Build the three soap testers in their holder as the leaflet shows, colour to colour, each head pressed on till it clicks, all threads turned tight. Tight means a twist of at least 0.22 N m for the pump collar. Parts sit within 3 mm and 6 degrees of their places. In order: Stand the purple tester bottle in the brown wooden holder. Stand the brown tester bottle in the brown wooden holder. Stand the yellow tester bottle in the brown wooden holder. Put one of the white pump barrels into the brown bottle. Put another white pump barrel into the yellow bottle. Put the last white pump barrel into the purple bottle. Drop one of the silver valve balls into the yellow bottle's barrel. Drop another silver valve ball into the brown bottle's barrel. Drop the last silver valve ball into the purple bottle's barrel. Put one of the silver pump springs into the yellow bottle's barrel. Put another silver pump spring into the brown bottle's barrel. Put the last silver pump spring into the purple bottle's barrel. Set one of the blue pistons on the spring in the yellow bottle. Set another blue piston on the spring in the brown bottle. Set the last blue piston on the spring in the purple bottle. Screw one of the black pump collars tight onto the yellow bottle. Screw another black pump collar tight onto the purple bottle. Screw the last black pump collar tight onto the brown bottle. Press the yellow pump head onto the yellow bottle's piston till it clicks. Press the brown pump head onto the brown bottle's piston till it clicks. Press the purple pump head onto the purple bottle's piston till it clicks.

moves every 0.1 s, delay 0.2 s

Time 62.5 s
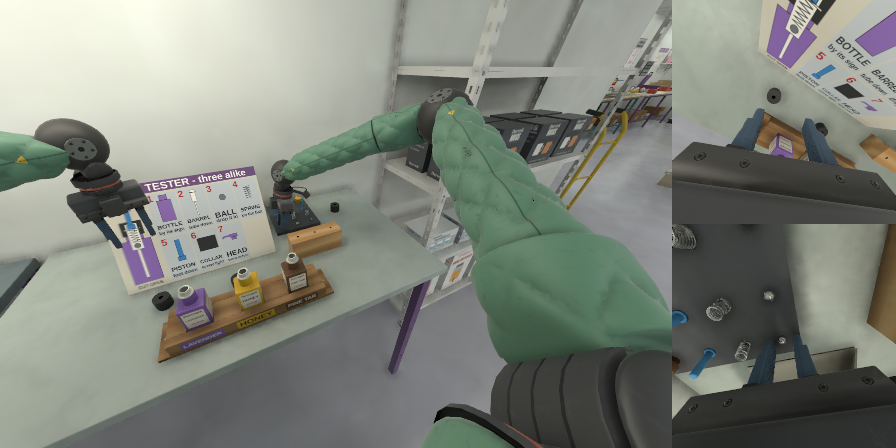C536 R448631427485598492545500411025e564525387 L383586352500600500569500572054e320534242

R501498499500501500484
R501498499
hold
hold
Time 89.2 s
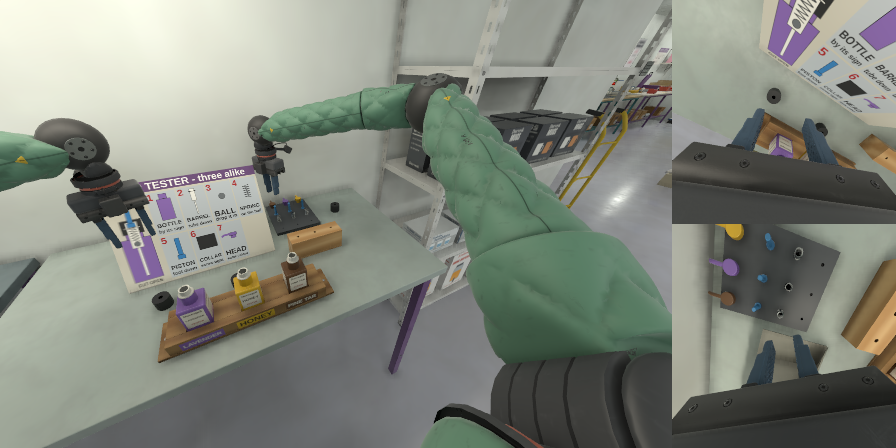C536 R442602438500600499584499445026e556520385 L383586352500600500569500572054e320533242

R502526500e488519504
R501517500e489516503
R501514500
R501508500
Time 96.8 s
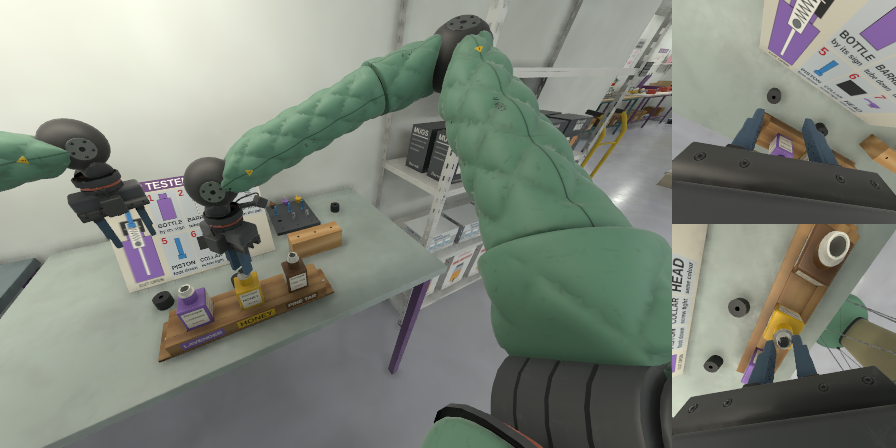C536 R447598341500600500592499460024e559497377 L383586352500600500569500572054e320534243

R507491560e519515506
R508495562e516518507
R507498562e511517507
R507499563e507518507
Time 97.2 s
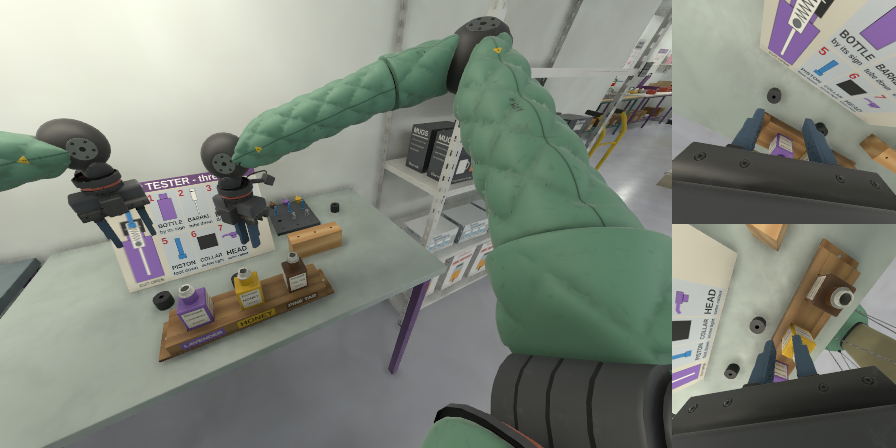C536 R449593360500600499592499460024e568498377 L383586352500600500569500572054e320534243

R507501563e504518508
R507504561e500519508
R507506561e497518508
R507509563501500500503
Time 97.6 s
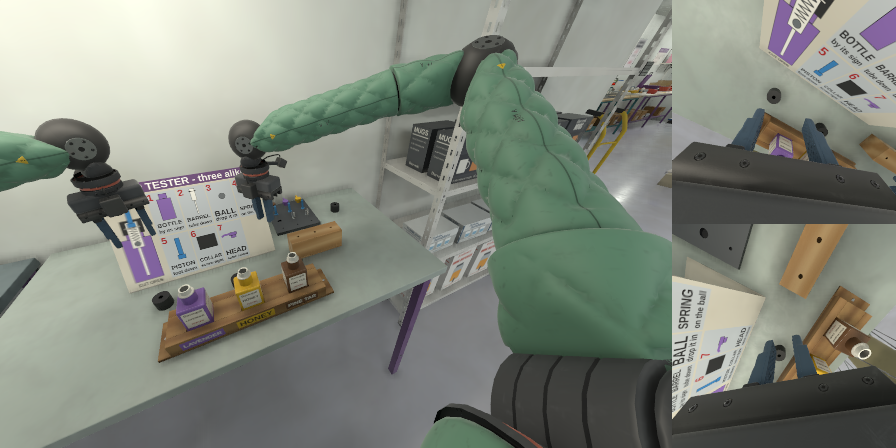C536 R451593386500600499592499460024e573504379 L383586352500600500569500572054e320534242

R507511561
R507514560
R507518559
R506523557e479526511
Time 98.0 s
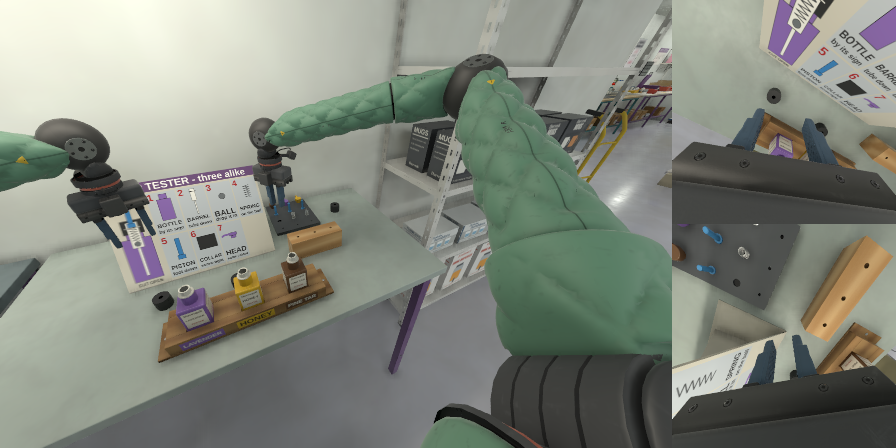C536 R453597412501600499592499461026e573511382 L383586352500600500569500572054e320534242

R505531551e477529511
R504537545e475532511
R503538531e478530509
R502533518
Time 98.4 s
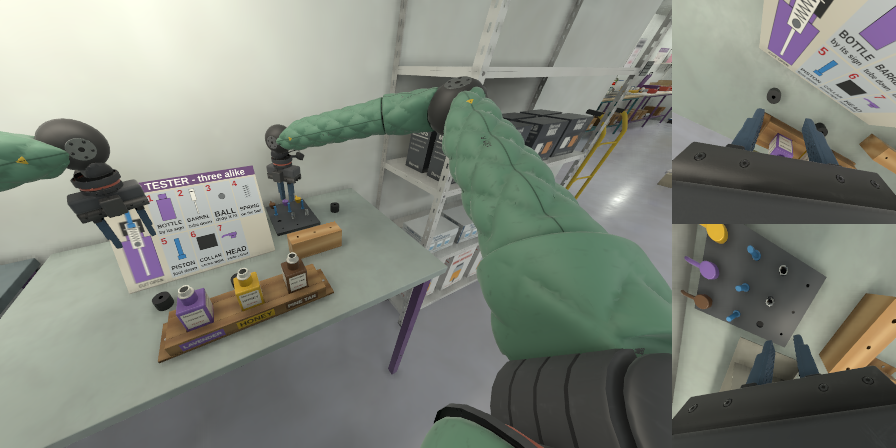C536 R456607437500600499592499460027e568521385 L383587352500600500569500572054e320534242

R501525507
R500516501
R500507498
R500502498
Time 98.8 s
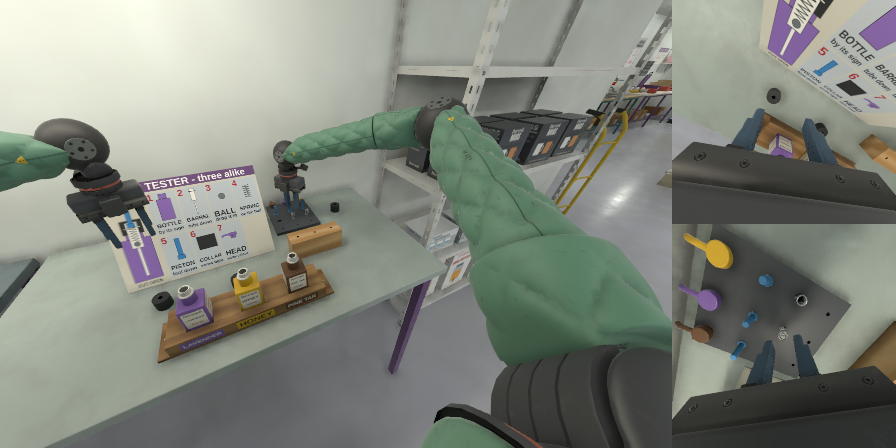C536 R457621446501600499592499461027e564529387 L383586351500600500569500572054e320533242

hold
hold
hold
hold
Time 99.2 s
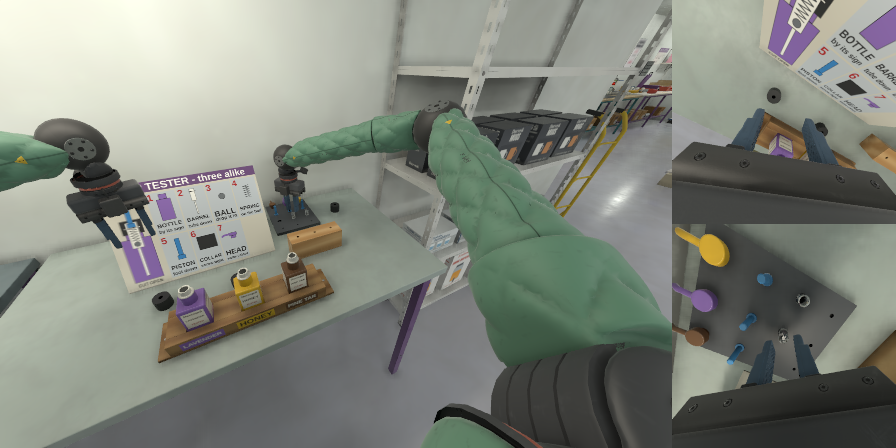C536 R456624446500600500592499461027e564530388 L383586352500600500569500572054e320533242

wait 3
R501504499
R501509499
R501512499
R501510500
R501506499
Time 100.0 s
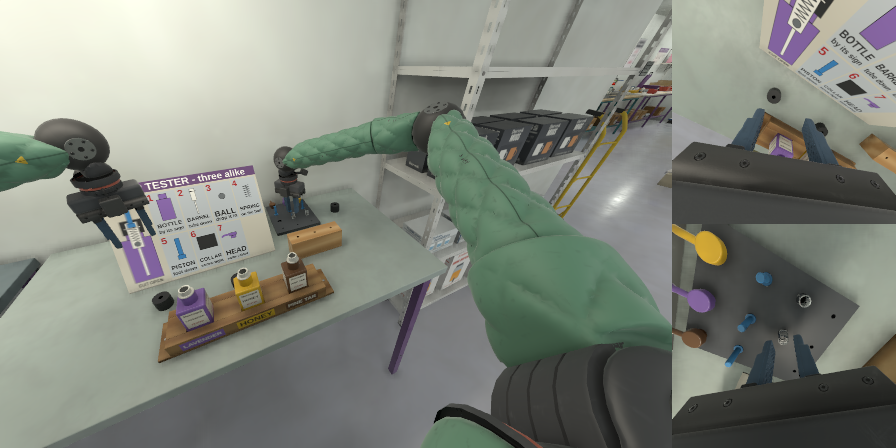C536 R456626446500600500592499461027e563531388 L383586352500600500569500572054e320533242

R501501499
hold
R501498499500500501484
hold
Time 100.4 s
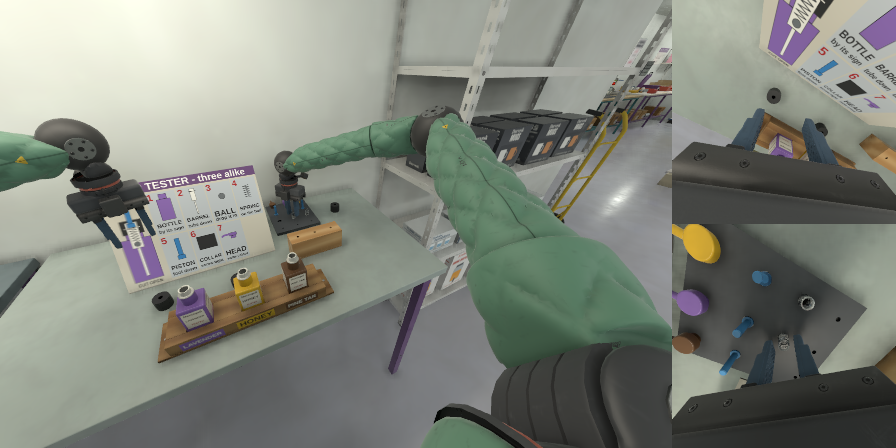C536 R456629446500600500592499461027e563533388 L383586351500600500569500572054e320533242

hold
hold
hold
hold
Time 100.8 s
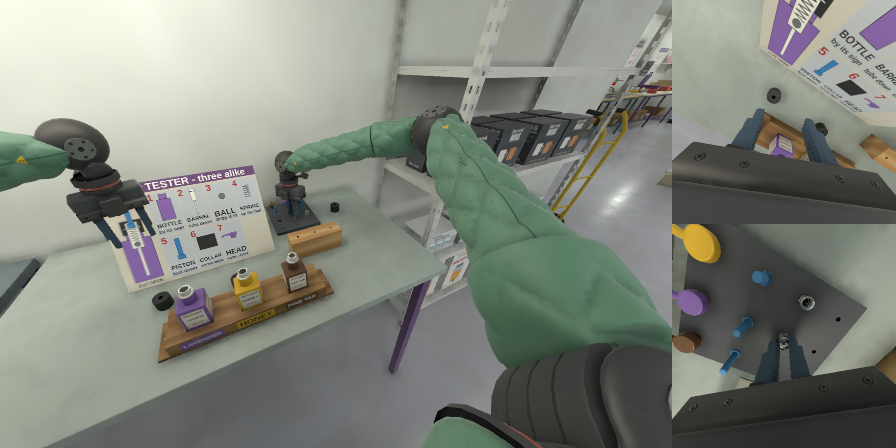C536 R456629446500600500592500461014e563533388 L383586352500600500569500572054e320533242

R501488499
R501476497
R504465484
R507462468e510480495
R509465455
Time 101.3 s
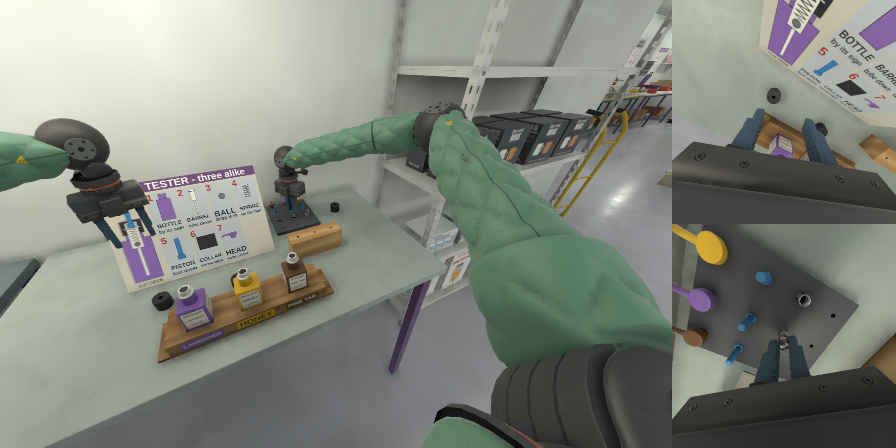C536 R456623445500600500592500460014e564531388 L383587351500600500569500572054e320533242

R510470447
R511474443
R511476442
R511478442e514484492
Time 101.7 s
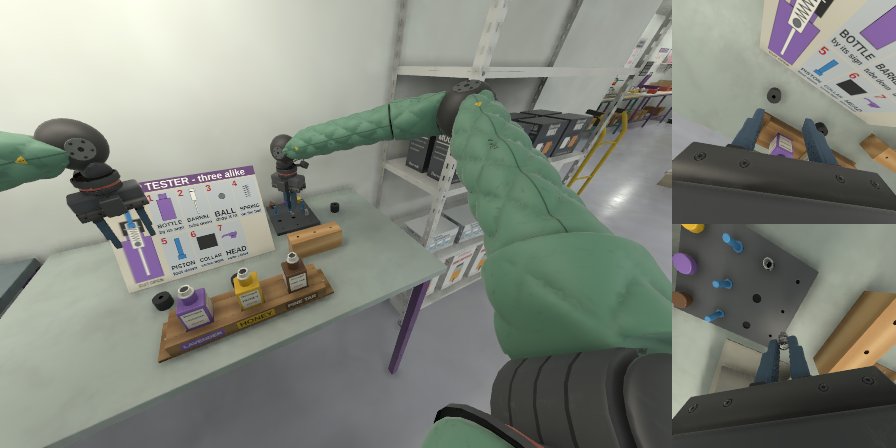C536 R460610426499600500592501461014e574521385 L383586352500600500569500572054e320533242

R511478440
R511479441
R511480439
R511481441e508486492
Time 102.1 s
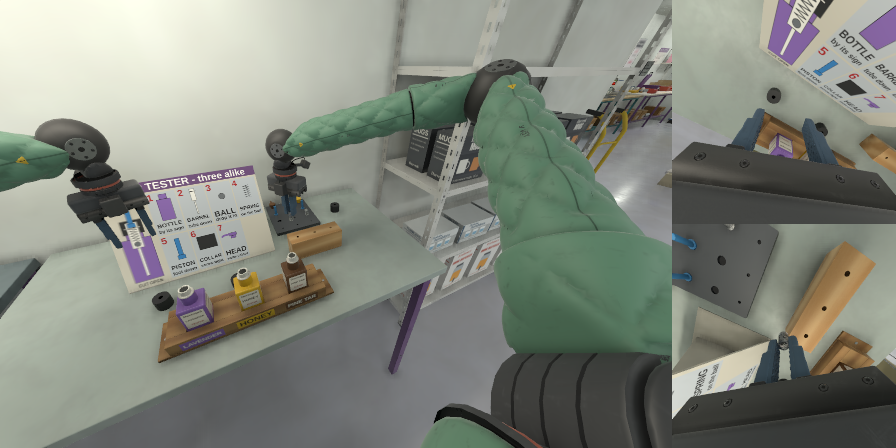C536 R464601402499600500592501461014e584512380 L383586352500600500569500572054e320534242

R511481439
R512482439
R511485441
R510489445e500489495
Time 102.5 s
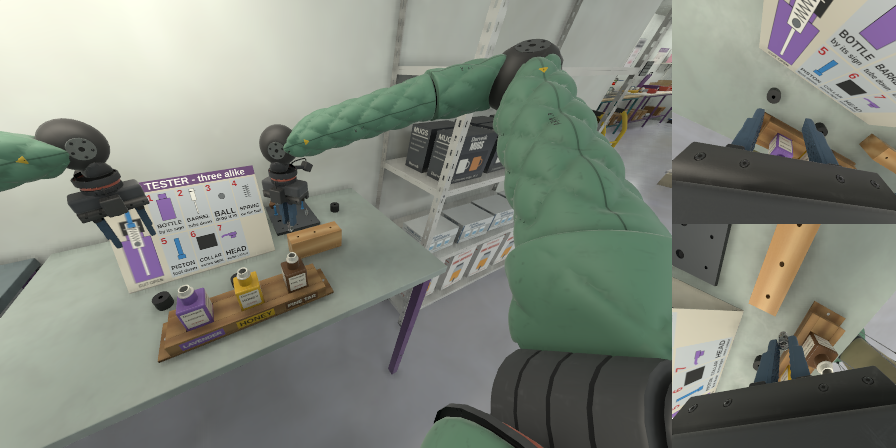C536 R469593377499600501592501461014e591505375 L383586352500600500569500572054e319534243

R509493452
R506501468
R503507483
R501506494
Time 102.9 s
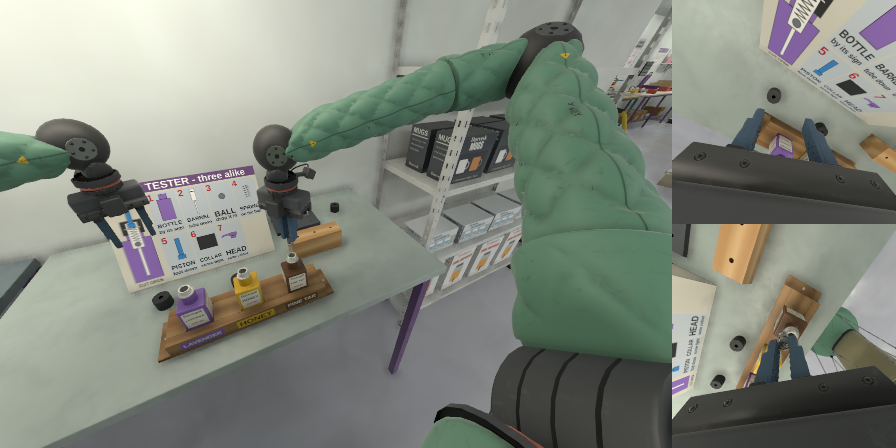C536 R472589358500600500592501461014e593500372 L383586352500600500569500572054e319534243

hold
hold
hold
hold
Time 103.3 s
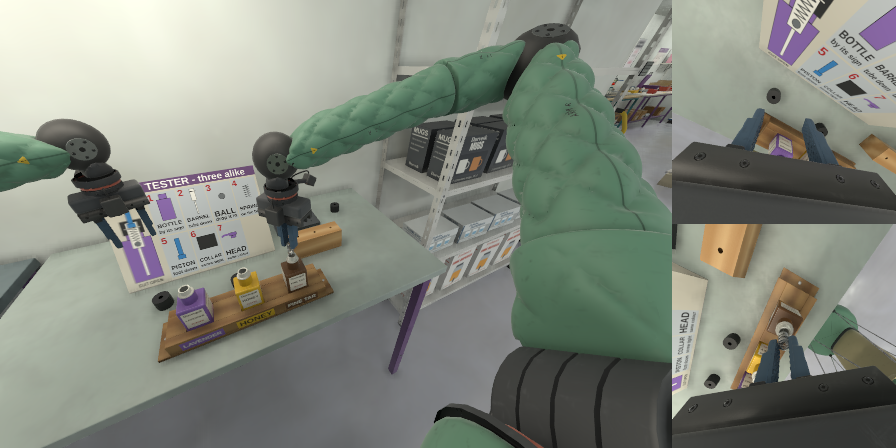C536 R473592354500600500592500460014e593500373 L383587352500600500569500572054e320534243

R501499499
hold
hold
hold
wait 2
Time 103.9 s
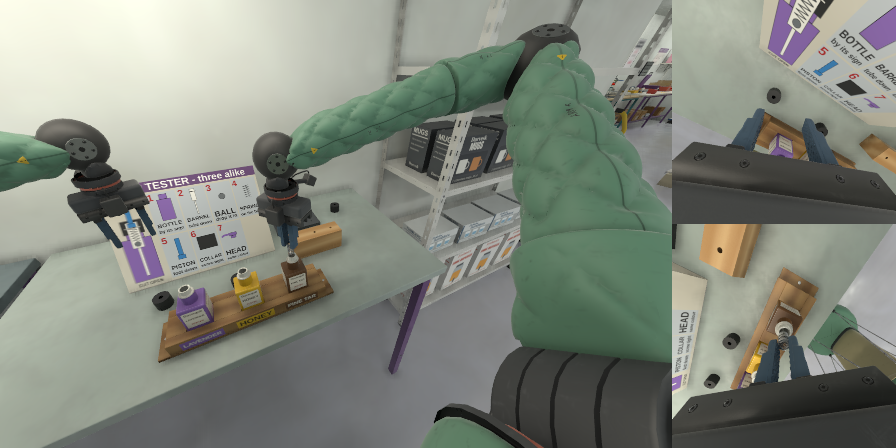C536 R473592354500600500592500461014e593500373 L383586352500600500569500572054e320534243

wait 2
R502503499
R502507499
R502511499
R501512499
R501513499
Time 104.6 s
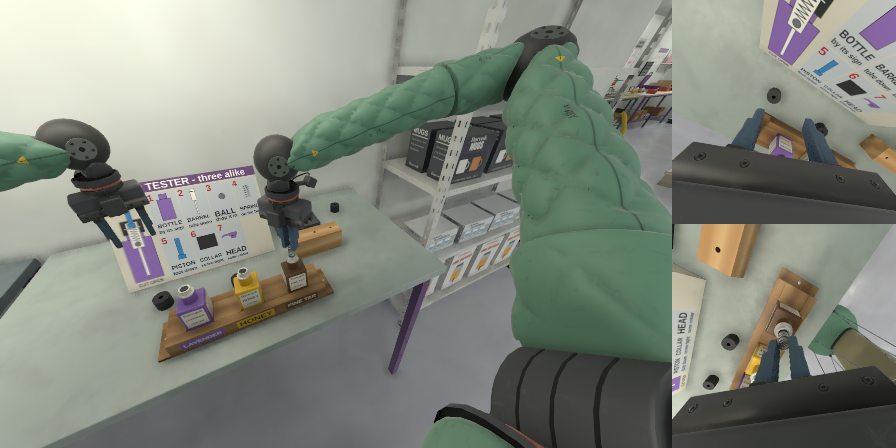C536 R473593354500600500592500460014e593501373 L383586352500600500569500572054e319534243

R501511499
R501506499
R501501499
hold
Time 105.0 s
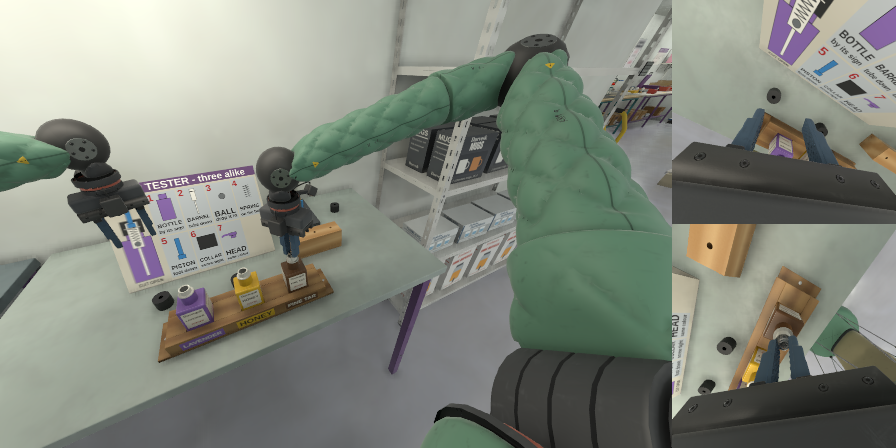C536 R473599354500600500592500461014e592504375 L383586352500600500569500572054e320534243

hold
hold
hold
R501499500500500500510
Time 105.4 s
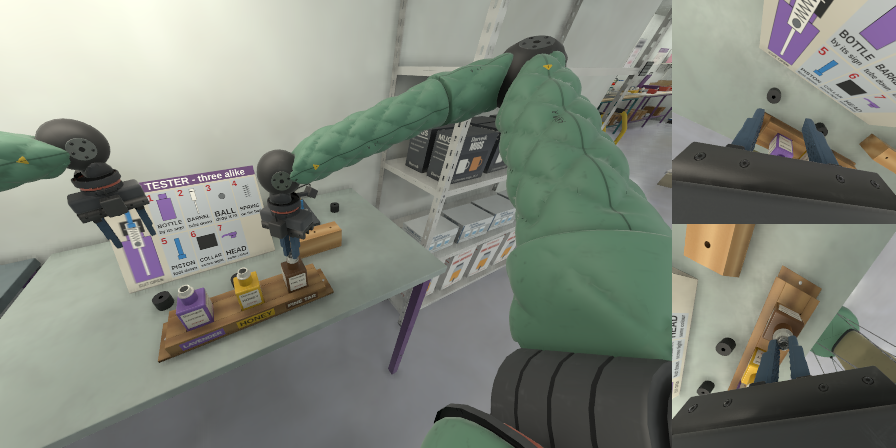C536 R473600354500600500592500461014e591504375 L383586352500600500569500572054e320534243

hold
R501498499
hold
R501496501
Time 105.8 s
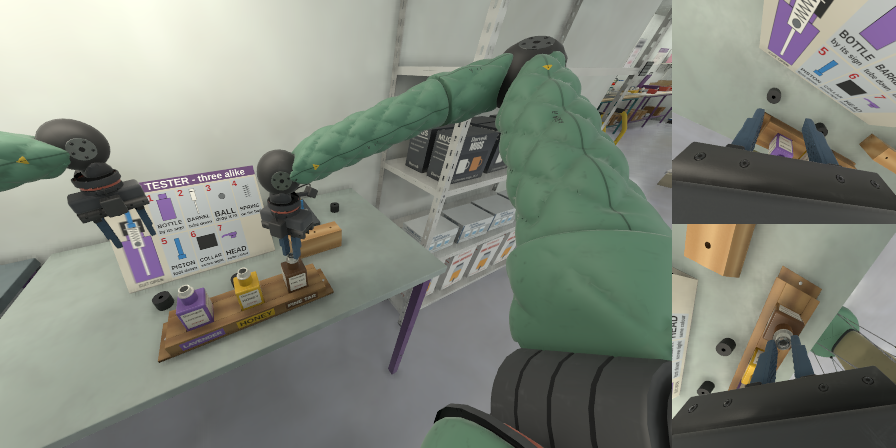C536 R473600354500600500592500461024e591504375 L383586352500600500569500572054e320534243

R500489505
R500486516e500498499
R500492535
R499501552
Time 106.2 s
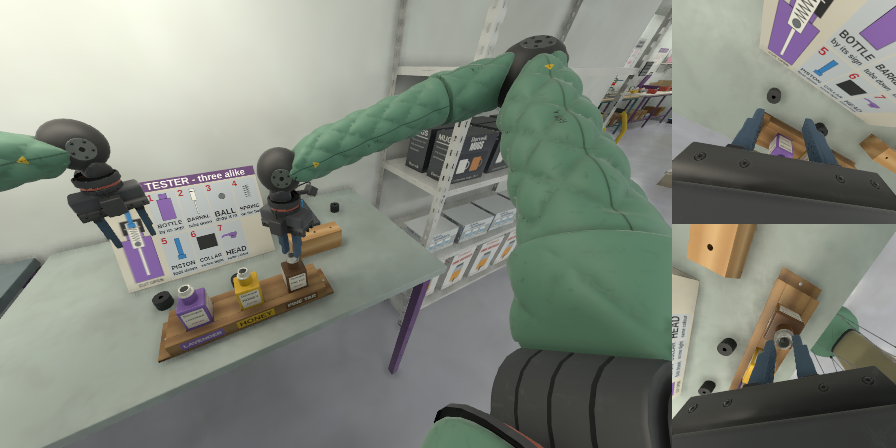C536 R473599354500600500592500461024e592504374 L383586352500600500569500572054e320534243

R499508559
R499510559e493515508
R499511560e490514508
R499511559e488514509
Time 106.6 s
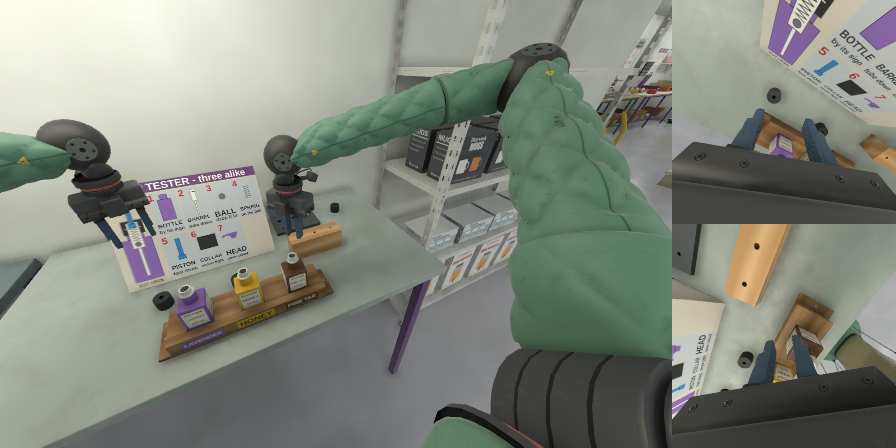C536 R472598374500600499592500461024e594507376 L383587352500600500569500572054e319534243

R499512557
R498513558
R498515558
R498515558501500500503
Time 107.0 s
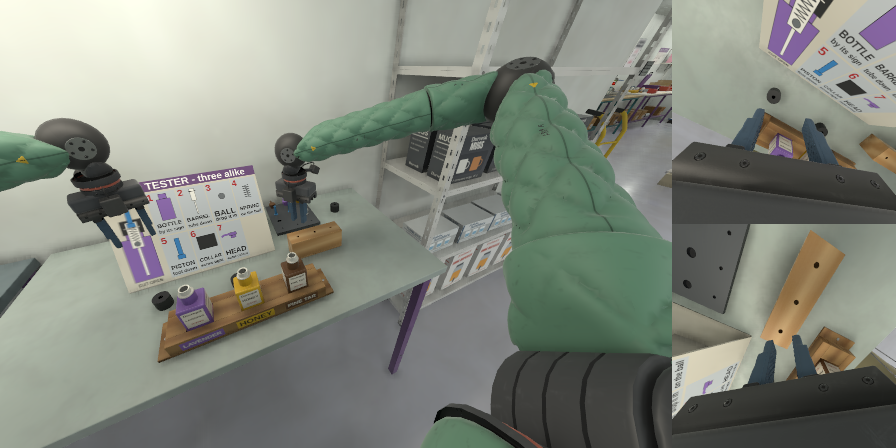C536 R472603399500600499592500461024e592512378 L383586352500600500569500572054e320534242

R498516557e474518512
R498517558e471518512
R498518557
R498518553
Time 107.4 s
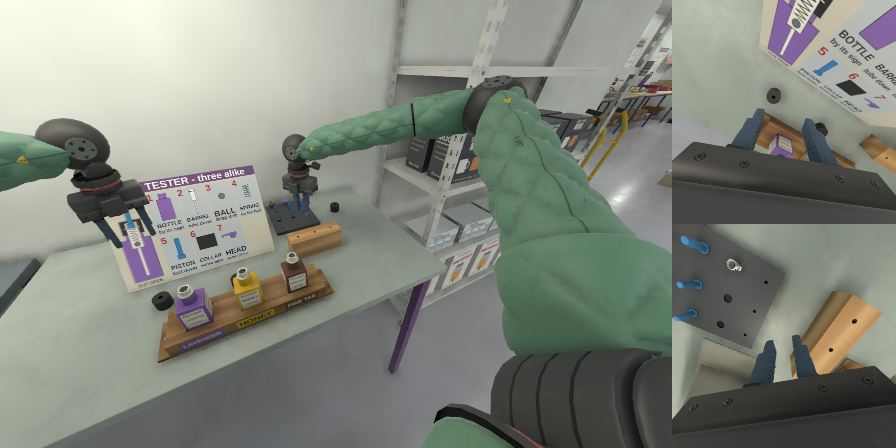C536 R471610424500600499592499461027e585519382 L383586352500600500569500572054e319533242

R498519546
R499517535
R499515521
R499511509
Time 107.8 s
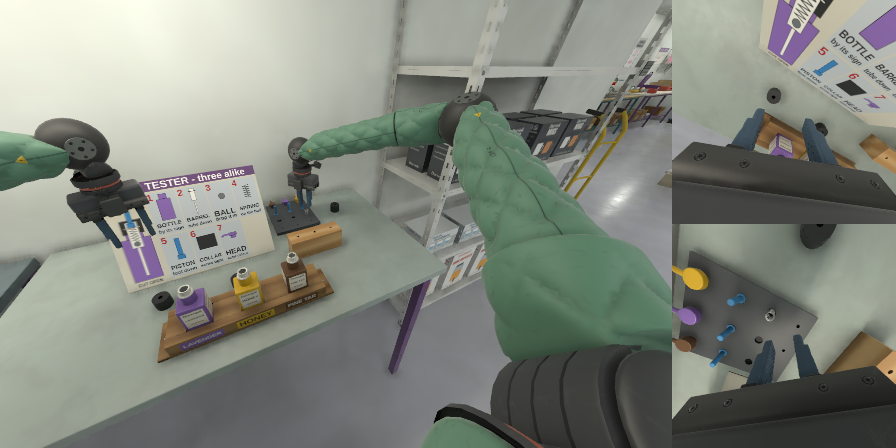C536 R470617445500600499592499461027e576527386 L383586352500600500569500572054e320533242

R500504502
hold
hold
hold
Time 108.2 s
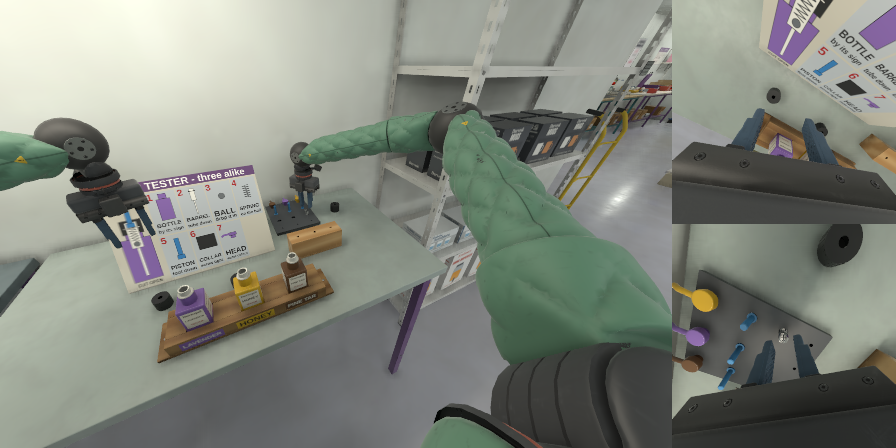C536 R470624453500600499592500461027e573531387 L383586351500600500569500572054e320533242

hold
hold
R500505500
R500510500
R501512500
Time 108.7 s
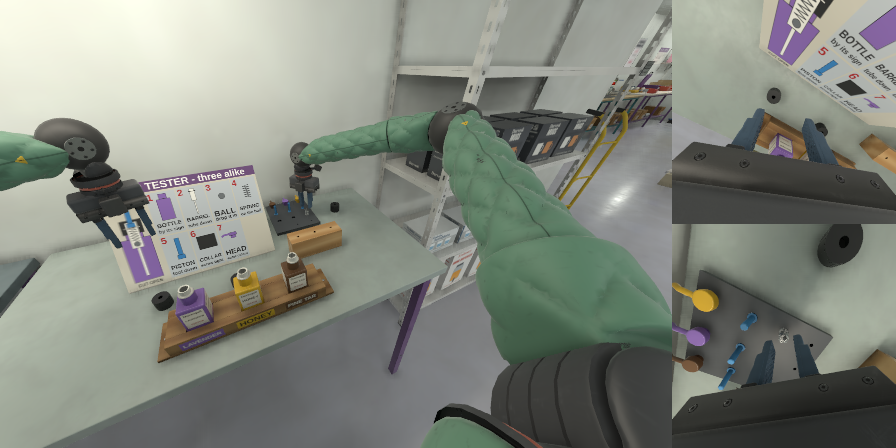C536 R469624453500600500592500461027e573531387 L383586352500600500569500572054e320533242

R501510499
R501506499
hold
hold
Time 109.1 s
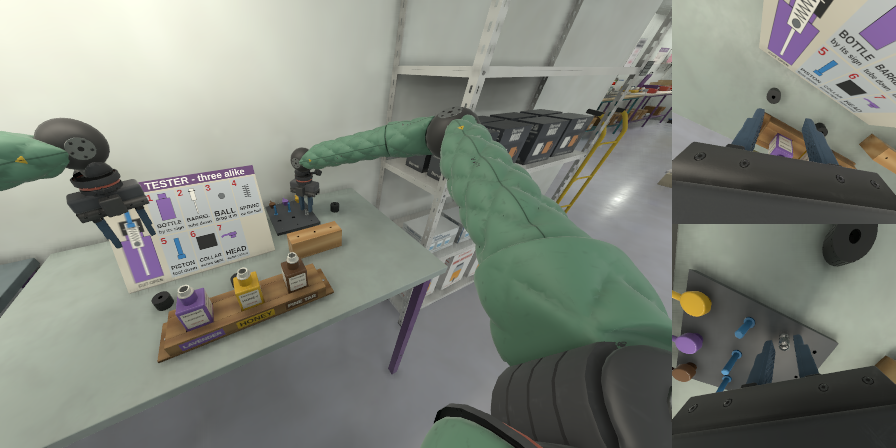C536 R470629453500600500592500461027e572533388 L383586352500600500569500572054e320533242

R500498499500500500484
hold
hold
R501499499
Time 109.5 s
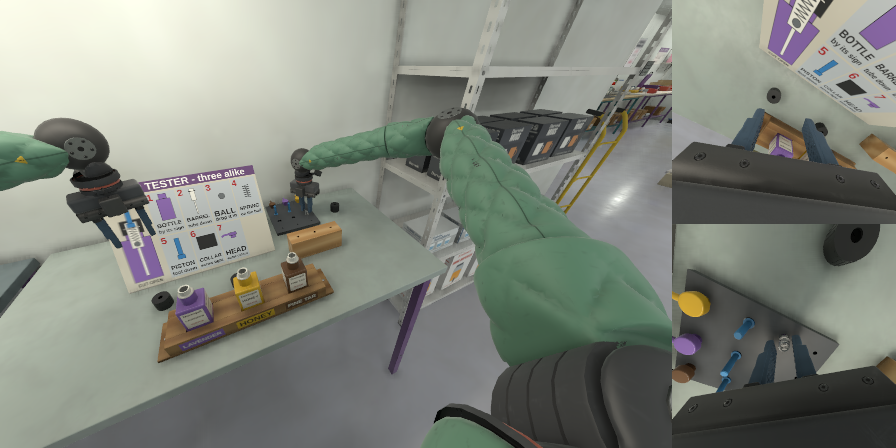C536 R469629454500600500592500461015e572534388 L383586352500600500569500572054e320533242

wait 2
R501487499
R500474497e493492499
R496459488e495483497
R492454476e497480496
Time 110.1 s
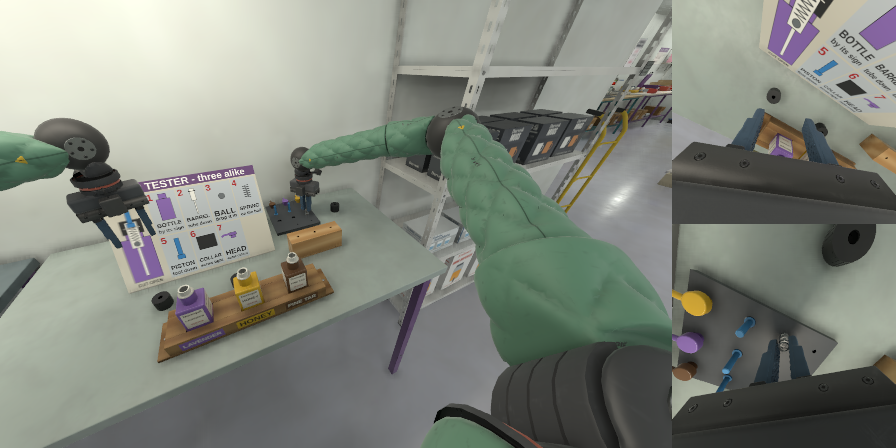C536 R469626453500600500592500461014e572533387 L383586352500600500569500572054e320533242

R485456461500499500500
R481465451500498500500
R479474446500497500500
R478478445
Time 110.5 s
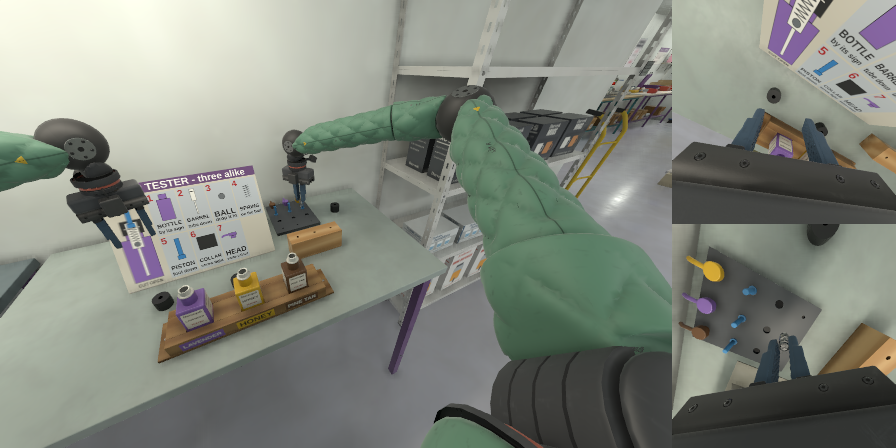C536 R465609441500600500592500461014e575523385 L383586351500600500569500572054e319533242

R478481443499498500500e487486497
R478482442499498500500
R478484442500497500500
R478485442
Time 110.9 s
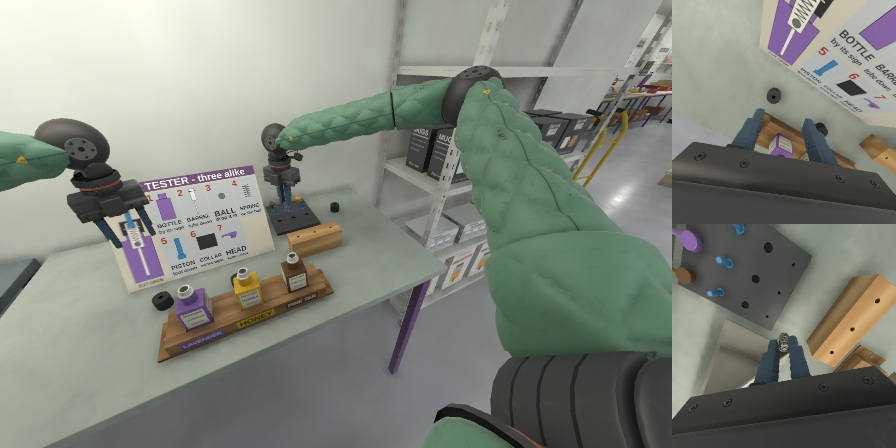C536 R456601418500600500593500465014e574514382 L383586352500600500569500572054e320533242

R477486440500498500500
R478487442499498500500e474490499
R478489442499497500500e472488498
R478489442
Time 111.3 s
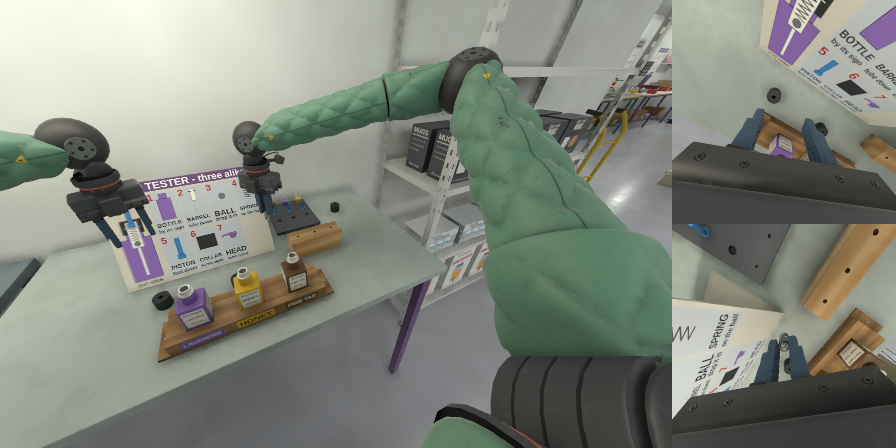C536 R446595394500600501595500468014e569507381 L383586352500600500569500572054e320533242

R478490441499498500500
R477491440499497500500
R478492442500497500500
R478492442500498501500e462490493
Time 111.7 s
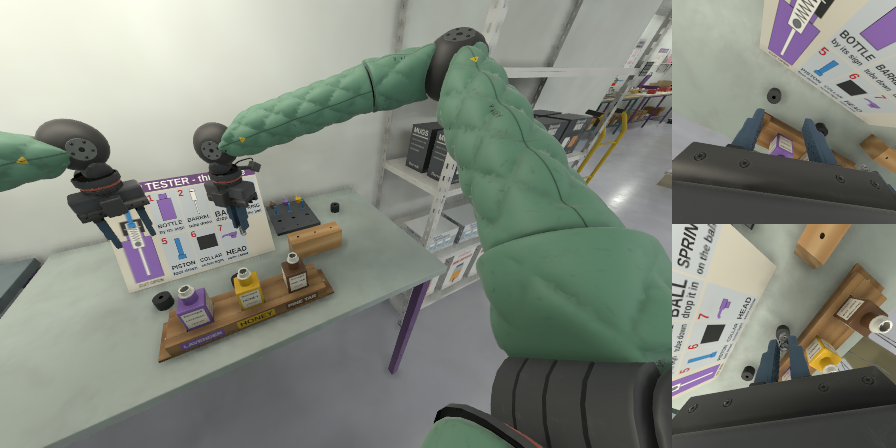C536 R437592372500600500595500470014e559501379 L383587352500600500569500572054e320534243

R478494440499498501500e460490492
R479496441499498500500
R480498446500498500500
R484502455500498500500
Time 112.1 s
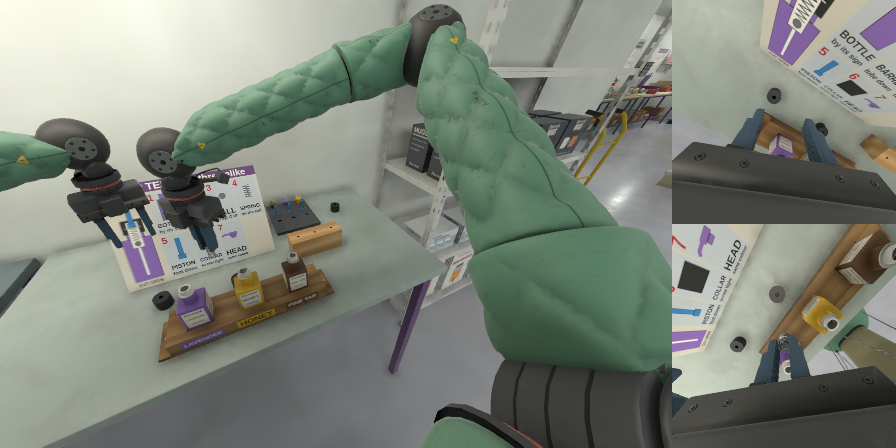C536 R426589344500600500597500474014e545494375 L383586352500600500569500572054e320534243

R490506469
R495509484
R500506495
hold
